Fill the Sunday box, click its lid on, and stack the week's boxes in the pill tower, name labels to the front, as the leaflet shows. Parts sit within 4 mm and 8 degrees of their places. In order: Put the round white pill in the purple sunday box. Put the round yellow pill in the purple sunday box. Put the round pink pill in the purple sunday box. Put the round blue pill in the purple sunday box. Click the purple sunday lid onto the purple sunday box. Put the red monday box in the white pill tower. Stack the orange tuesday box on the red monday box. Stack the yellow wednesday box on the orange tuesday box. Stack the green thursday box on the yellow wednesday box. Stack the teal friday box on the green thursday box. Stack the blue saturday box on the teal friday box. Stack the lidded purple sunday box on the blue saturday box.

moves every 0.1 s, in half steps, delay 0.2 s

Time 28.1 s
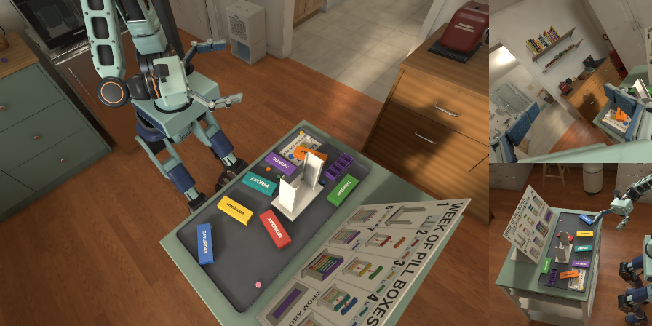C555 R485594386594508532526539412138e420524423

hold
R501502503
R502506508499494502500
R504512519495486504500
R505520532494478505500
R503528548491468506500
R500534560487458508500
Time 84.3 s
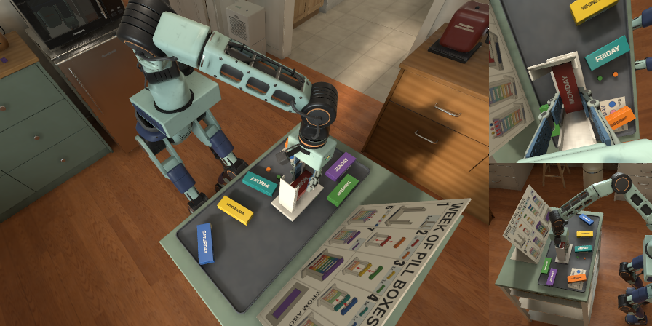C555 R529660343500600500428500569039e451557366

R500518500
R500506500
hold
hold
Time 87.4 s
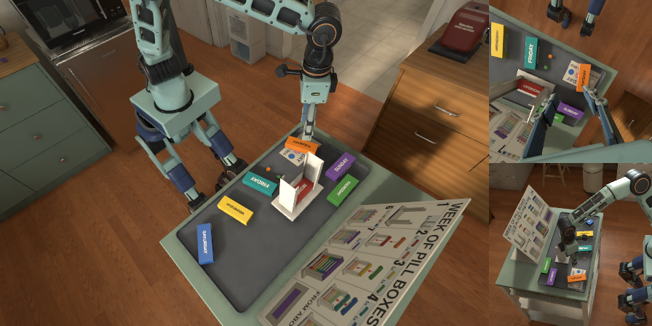C555 R533639378500600500511501599060e451538391

R506590541501532498500
R503578534500526500500
R502556521500516500500
R502532508
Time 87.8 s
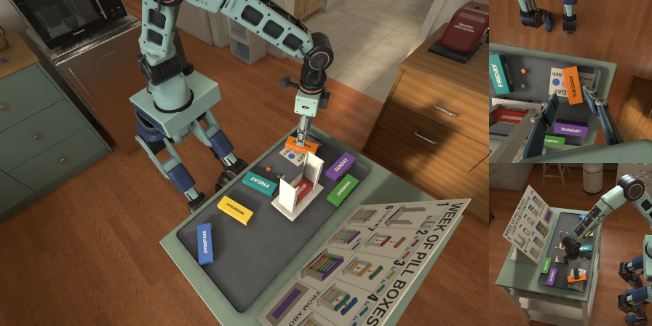C555 R534659388500600500537500593060e459541391

R499514502499502497500
R499502502
R500498500
hold
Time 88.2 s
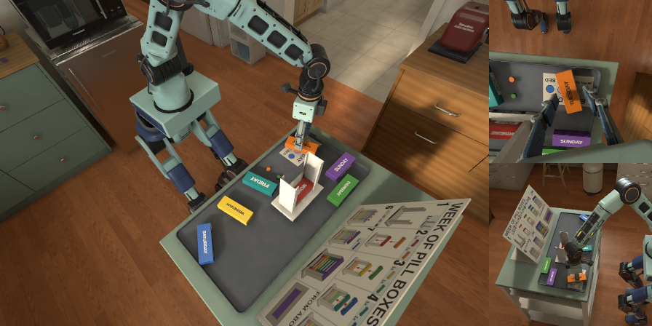C555 R534666390500600500542500591060e463544391

R501504498
R499514497
R501524496
R499530497
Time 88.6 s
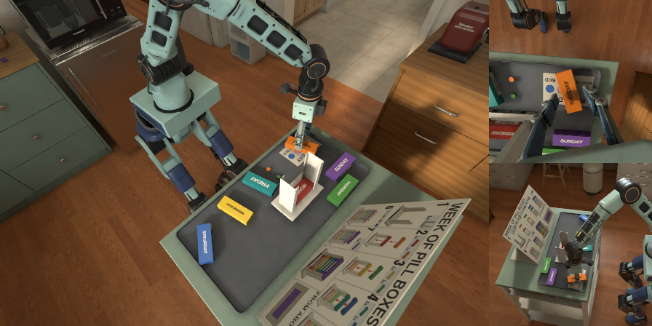C555 R534666390500600500542500591060e463544391

R499524497
hold
hold
R499500502500500500468
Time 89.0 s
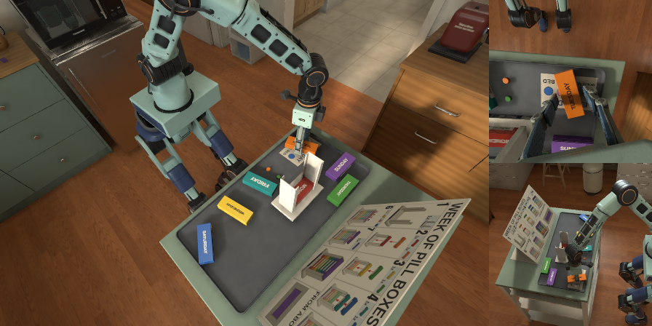C555 R534671389500600500542500591060e465546389

hold
hold
hold
hold
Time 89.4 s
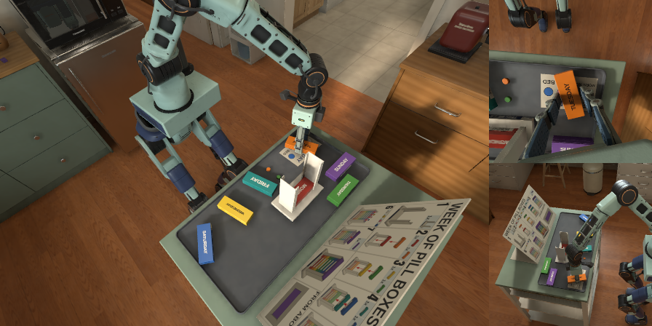C555 R534671389500600500542500591041e465546389

hold
hold
hold
R500488500
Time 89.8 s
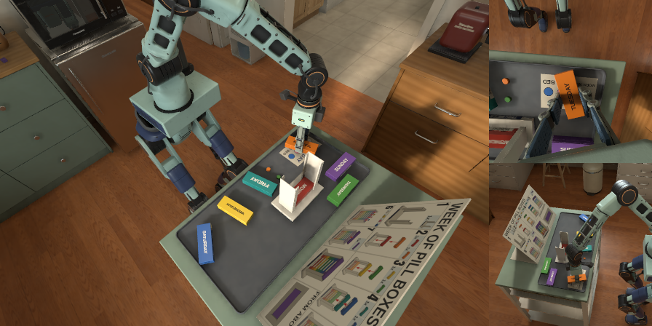C555 R534671389500600500542500591039e465546389

R501472498500498500500
R500452490500492500500
R496436478502484501500
R491424467502474501500
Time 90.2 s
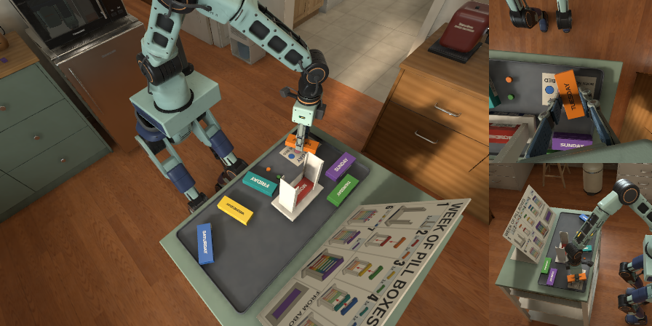C555 R534667389500600500541500591039e464545390

R490416454500466500500e455482491
R488412450499462502500e456486489
R487414448501460503500
R490418444502456501500
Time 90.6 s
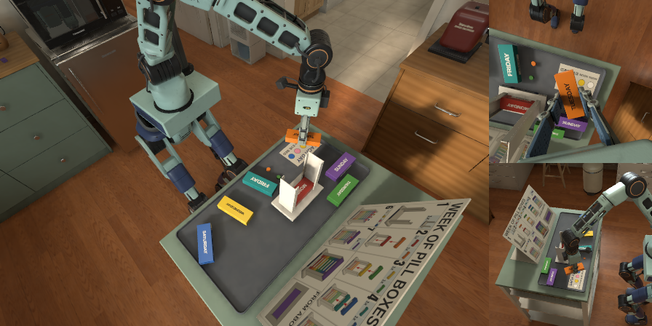C555 R533650381501600500521500598039e456540390

R489424439500452500500
R484436431499446502500
R483452425499442502500
R484476424500442500500
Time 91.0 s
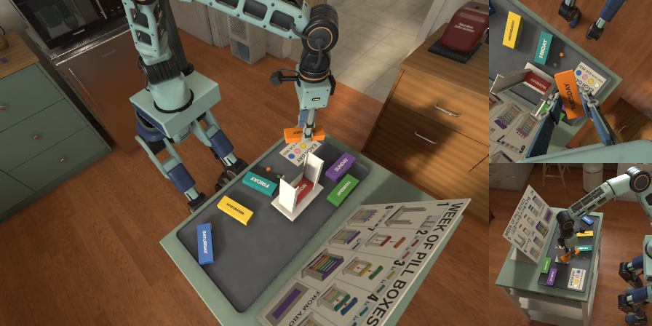C555 R530633368500600500486500599039e448539387

R485492427500444500500
R488502433499448502500
R489506442499452502500
R492510456500466500500
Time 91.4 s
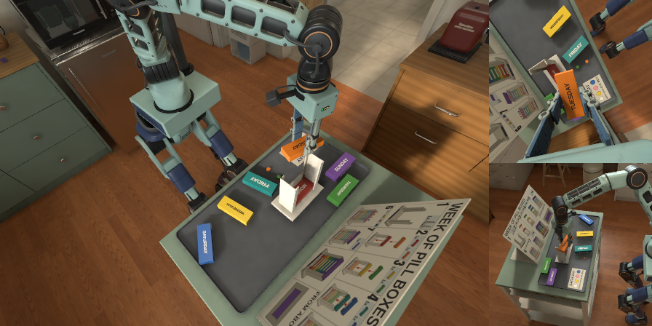C555 R527628352500600500446500584039e444542380

R495510472498480499500
R496506488498490499500
hold
hold
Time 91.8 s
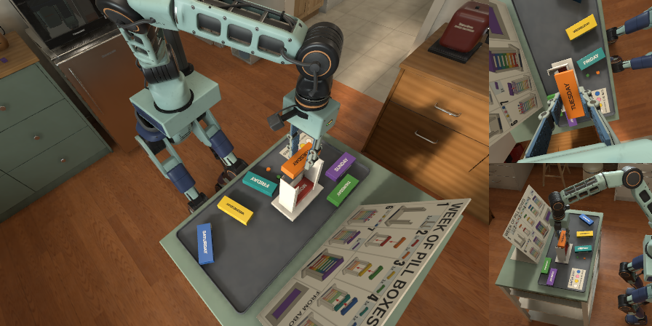C555 R525630344500600500428500570039e444546374

hold
R504500491
R506502480
R505510482e507516483
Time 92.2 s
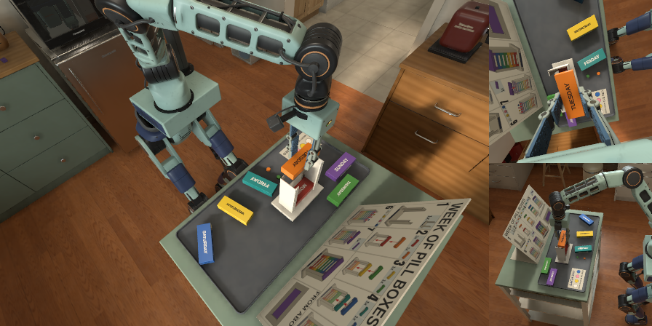C555 R525630344500600500428500570039e444546374

R502520489
R501528496
R501538498
R502556501
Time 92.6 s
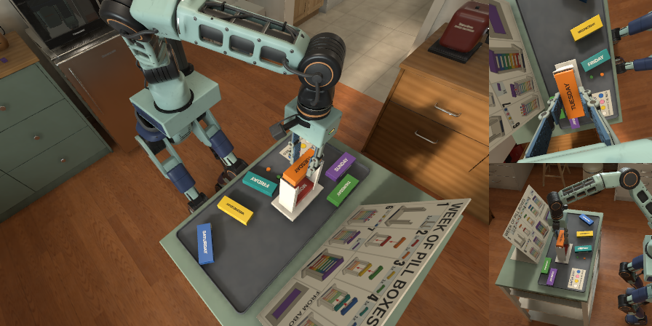C555 R526633340500600500428500570039e445548372

R500572500
R500580500
R500580500
R501572498
